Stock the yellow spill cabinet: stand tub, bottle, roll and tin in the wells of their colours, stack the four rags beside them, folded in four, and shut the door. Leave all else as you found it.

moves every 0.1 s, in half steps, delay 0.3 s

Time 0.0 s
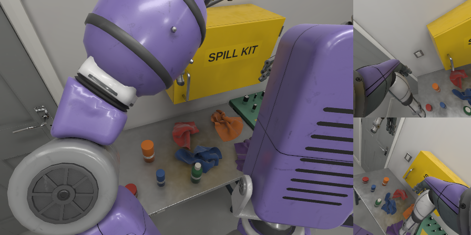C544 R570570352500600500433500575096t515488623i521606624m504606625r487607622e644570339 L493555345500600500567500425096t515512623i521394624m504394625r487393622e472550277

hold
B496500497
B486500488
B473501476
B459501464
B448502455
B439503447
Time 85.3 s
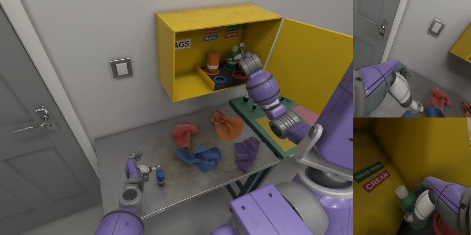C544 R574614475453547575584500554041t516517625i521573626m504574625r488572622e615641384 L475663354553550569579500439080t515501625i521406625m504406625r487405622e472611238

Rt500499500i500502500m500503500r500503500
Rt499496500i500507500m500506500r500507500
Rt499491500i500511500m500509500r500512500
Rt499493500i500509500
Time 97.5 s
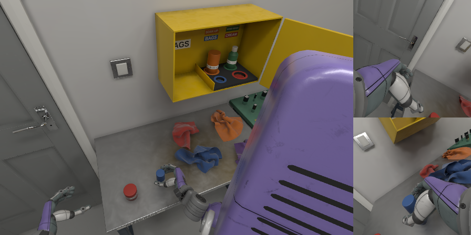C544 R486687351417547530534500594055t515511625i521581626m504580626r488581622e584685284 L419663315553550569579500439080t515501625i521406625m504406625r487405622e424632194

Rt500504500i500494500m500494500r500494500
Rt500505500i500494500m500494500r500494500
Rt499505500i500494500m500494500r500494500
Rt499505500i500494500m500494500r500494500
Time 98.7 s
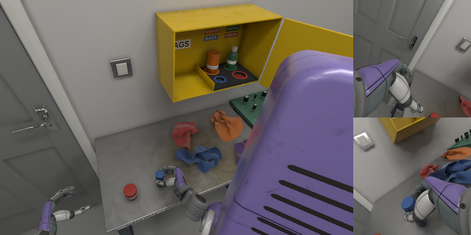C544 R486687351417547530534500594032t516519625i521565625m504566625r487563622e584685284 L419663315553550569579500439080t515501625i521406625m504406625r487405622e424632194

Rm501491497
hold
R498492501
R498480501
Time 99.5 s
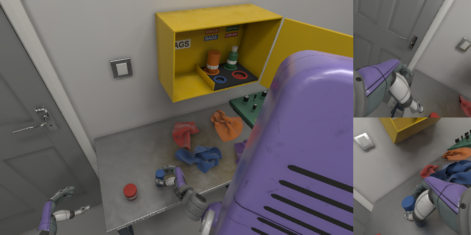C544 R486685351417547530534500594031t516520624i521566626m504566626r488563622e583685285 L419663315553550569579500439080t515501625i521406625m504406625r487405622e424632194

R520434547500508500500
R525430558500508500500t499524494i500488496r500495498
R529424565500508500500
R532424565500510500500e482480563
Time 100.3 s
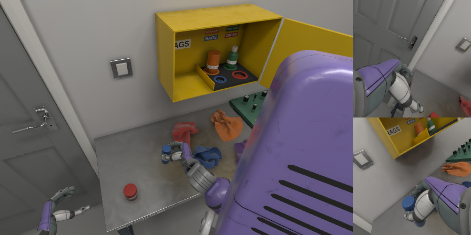C544 R494659369420547537542500591031t516520624i521565625m504566626r487562622e578681304 L419663315553550569579500439080t515501625i521406625m504406625r487405622e424632194

R553424546502512499500
R555426545500512500500e499466556
R556424547500512500500
R557424546500512500500
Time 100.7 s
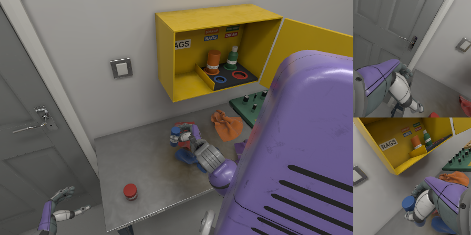C544 R505644380423547543549500587031t515520624i521565625m504567626r487563622e576675315 L419663315553550569579500439080t515501625i521406625m504406625r487405622e424632194

R557424546500512500500
R557428546500512500500
R560428549502512499500e509450549
R562434550500512500500e516450545
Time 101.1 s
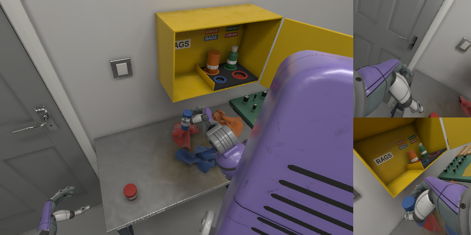C544 R516628389427547549556500583031t515520624i521565625m504567626r487563622e576667327 L419663315553550569579500439080t515501625i521406625m504406625r487405622e424632194

R568440551500512500500e520452540
R572442553500512500500e521454534
R570446554502512499500e520456530
R568450555502512499500e521456527
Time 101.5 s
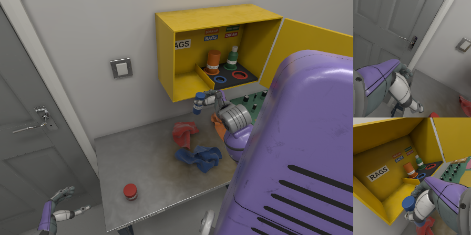C544 R529614400431547555563500578031t515520624i521565625m504567626r487563622e578657336 L419663315553550569579500439080t515501625i521406625m504406625r487405622e424632194

R562460557500512500500e518462524
R557466560501512502500e515464519
R547478567501510502500
R535492570500508500500
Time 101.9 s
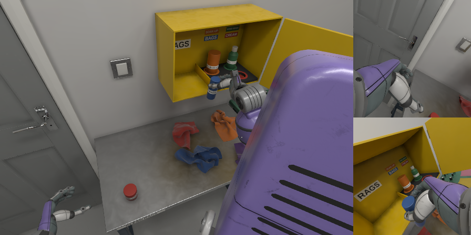C544 R543604411436547560569500573031t515520624i521565625m504567626r487563622e582648342 L419663315553550569579500439080t515501625i521406625m504406625r487405622e424632194

R526502574500508500500
R519508571502508499500
R514510568502508499500
R508512562
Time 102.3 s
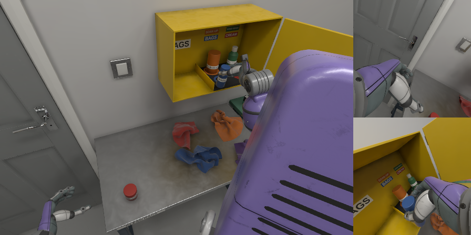C544 R553600425440547564573501568031t515520624i521565625m504567626r487563622e583642345 L419663315553550569579500439080t515501625i521406625m504406625r487405622e424632194

R503512551m500490496r501497499
R498516540501502502500
R495516532
R492516524
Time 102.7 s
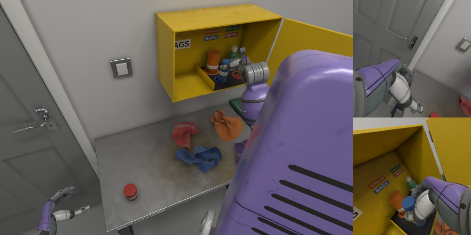C544 R556602438442548566576500565031t515520624i521565625m504567626r487563622e582639346 L419663315553550569579500439080t515501625i521406625m504406625r487405622e424632194

R495512518
R498512511
R499510506
hold
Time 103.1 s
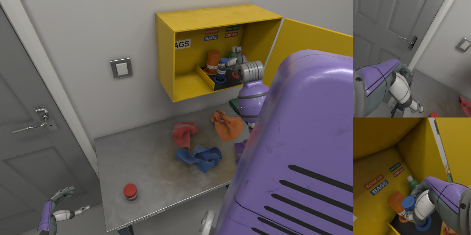C544 R555605445442547567576500565031t515520624i521565625m503566626r487563622e580638347 L419663315553550569579500439080t515501625i521406625m504406625r487405622e424632194

hold
hold
R502500499498500497500
R502498499496500493500
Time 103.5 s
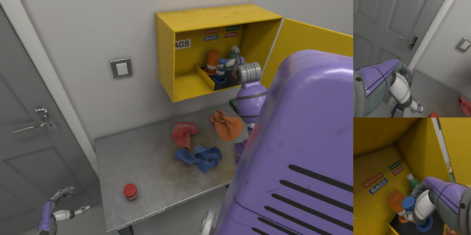C544 R555606446443547567576500565031t515520624i521565625m503566626r487563622e580639347 L419663315553550569579500439080t515501625i521406625m504406625r487405622e424632194

R503498501496500493500
R503498501496500493500
R502500499496500493500
R502498499496500493500
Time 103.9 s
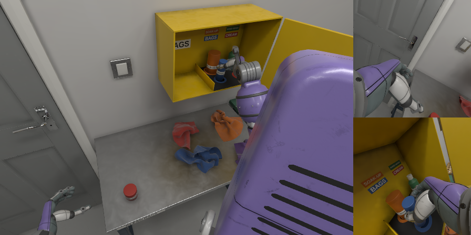C544 R555606446444550566576499565031t515520624i521565625m503566626r487563622e580637347 L419663315553550569579500439080t515501625i521406625m504406625r487405622e424632194

hold
hold
hold
hold
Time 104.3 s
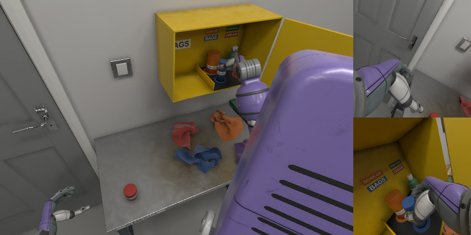C544 R555606446446554565576498565031t515520624i521565625m503566626r487563622e580636348 L419663315553550569579500439080t515501625i521406625m504406625r487405622e424632194

hold
R500502500
hold
R500504500
R500504500
R500506500
R500506500
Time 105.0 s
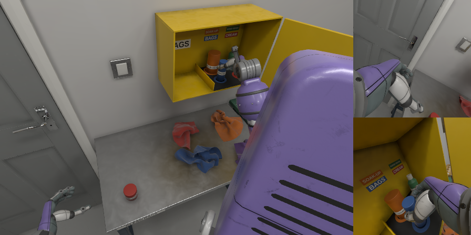C544 R555607446446554565576498565031t515520624i521565625m503566626r487563622e580636348 L419663315553550569579500439080t515501625i521406625m504406625r487405622e424632194

R500508500
R500508500
hold
hold
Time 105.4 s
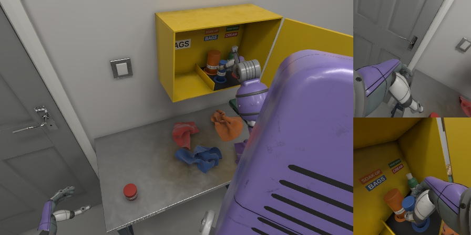C544 R555608446446554565576498565031t515520624i521565625m503566626r487563622e580637347 L419663315553550569579500439080t515501625i521406625m504406625r487405622e424632194

hold
R500502500t499523495i499489497m501489496
R500504500
R500506500
R500506500e509502499
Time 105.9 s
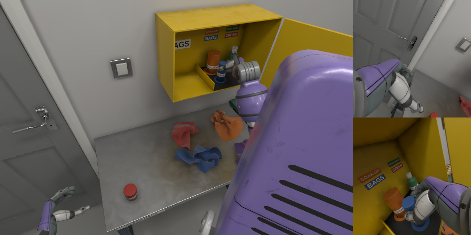C544 R555609446446554565576498565031t515520624i521565625m503566626r487563622e580637347 L419663315553550569579500439080t515501625i521406625m504406625r487405622e424632194

R500506500
R502506499
hold
hold
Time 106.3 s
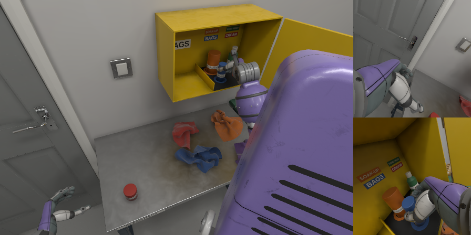C544 R555610446446554565576498565031t515519625i521565625m504566626r488563622e581638347 L419663315553550569579500439080t515501625i521406625m504406625r487405622e424632194

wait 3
R498502501
R498504501
hold
hold
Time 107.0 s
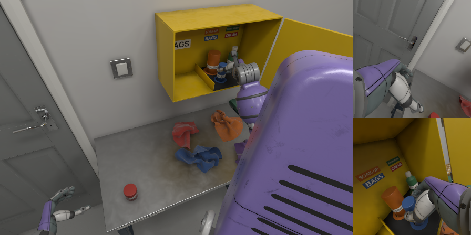C544 R556611446446554565576498565031t515519625i521565625m504566626r488563622e582638347 L419663315553550569579500439080t515501625i521406625m504406625r487405622e424632194

Rt499512498i500495499m500494498r500499500
Rt499500500i500499500m500499500r500499500
Rt500499500i500501500m500501500r500501500
Rt500499500i500502500m500502500r500502500
Rt500499500i500502500m500503500r500503500
Rt500498500i500503500m500503500r500504500
Rt500493500i500510500m500510500r500511500
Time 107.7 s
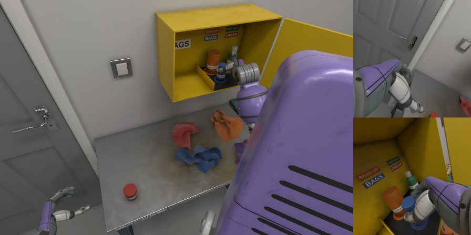C544 R555611446446554565576498565035t515517625i521566626m504567626r487563622e581638347 L419663315553550569579500439080t515501625i521406625m504406625r487405622e424632194

Rt500490500i500515500m500514500r500517500
Rt500494500r500515500
Rt500499499r500509500
hold
